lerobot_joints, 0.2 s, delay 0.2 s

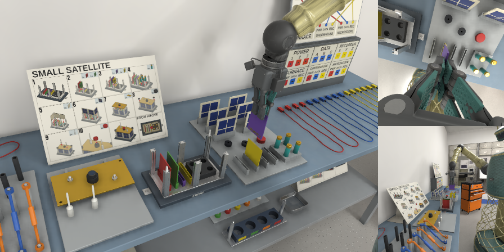R joints 147 39 26 128 -64 -53 83, 572 -235 1025, 0 -1 -100, -46 -89 0, 2. Torso joints 657. Camera 333 580 1518, 42 -70 -57, -82 -56 9
{"j1.pos": 147.1, "j2.pos": 39.3, "j3.pos": 26.0, "j4.pos": 128.2, "j5.pos": -64.0, "j6.pos": -53.2, "j7.pos": 82.9, "grip.pos": 2, "t1.pos": 656.8}

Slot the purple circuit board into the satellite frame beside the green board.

{"j1.pos": 139.8, "j2.pos": 30.3, "j3.pos": 33.7, "j4.pos": 120.7, "j5.pos": -59.7, "j6.pos": -51.7, "j7.pos": 85.4, "grip.pos": 0, "t1.pos": 657.5}
